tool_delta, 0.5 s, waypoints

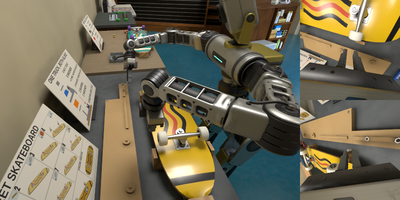R -126 523 984, -2 83 -56, -33 52 79, 12. L 2 440 503, -5 95 30, 15 30 -94, 19. Base. Camera 645, 0 56 83, 100 1 0

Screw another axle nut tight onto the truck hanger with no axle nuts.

R492470499510475396488 L500500500 B500500500
